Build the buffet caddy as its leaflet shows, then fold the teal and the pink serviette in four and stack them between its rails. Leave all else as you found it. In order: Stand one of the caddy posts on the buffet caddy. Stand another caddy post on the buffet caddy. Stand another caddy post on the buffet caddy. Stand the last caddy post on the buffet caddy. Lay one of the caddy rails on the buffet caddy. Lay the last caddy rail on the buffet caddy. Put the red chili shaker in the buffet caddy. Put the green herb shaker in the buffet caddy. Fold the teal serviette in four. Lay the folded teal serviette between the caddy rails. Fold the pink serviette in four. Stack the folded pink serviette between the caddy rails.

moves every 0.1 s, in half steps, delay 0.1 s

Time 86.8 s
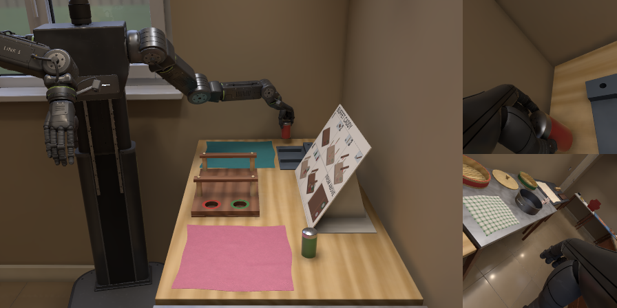C522 R407593483500600500518500402081t513490603i518589604m503590605r489590602l476588586e330531523 L556652703503600502416504446021t512484605i512437605m506464556r492467551l482467545e465602666

L477396430500542500500t501488498i501511498m500499498
L465416393497548500500t500486498i501513498
L456442363497550500500t501485497i502514498r500499499l500499499
L450460347498552501500t501484497i502516497m500499499e445526497
L449474340498554501500r500499499
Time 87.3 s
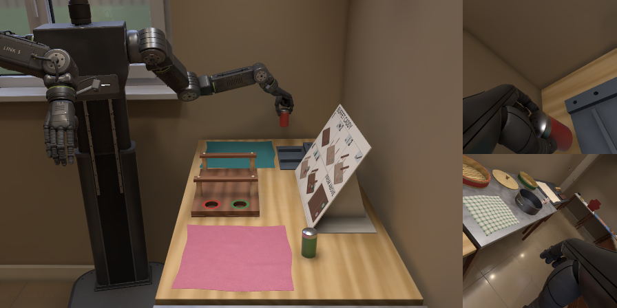C522 R407593483500600500518500402081t513490603i518589604m503590605r489590602l476588586e330531523 L551634686504600501404504473021t513483605i513437606m506463553r492466549l482465544e455601672

L448482339498554501500t501484496r500499499
L448488339497554500500
L450492337497552500500
L451492339497552500500e486508496
L450494337497552503500e497490508
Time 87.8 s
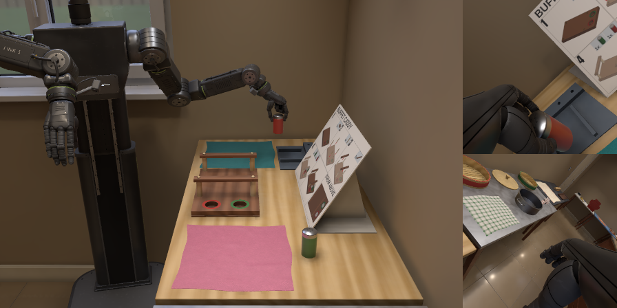C522 R407593483500600500518500402081t513490603i518589604m503590605r489590602l476588586e330531523 L542631654504600501400504508021t513483604i512437605m506462553r492465548l482465543e446606670

L448494339497552503500e508488509
L448496339497552503500
L448496339498552501500
L448494339498552501500
L444494340497552500500
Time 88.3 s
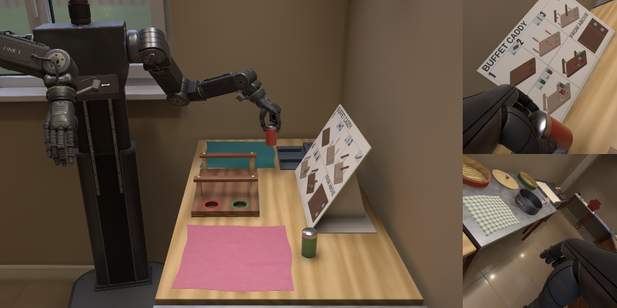C522 R407593483500600500518500402081t513490603i518589604m503590605r489590602l476588586e330531523 L532631622504600499409503542021t513483604i512437605m506462553r492465548l482465543e447606670

L441494342497552500500e556490489
L429494347497552500500e560486490
L420496352498554501500
L405498360498552501500
L396498368498552501500e550502470
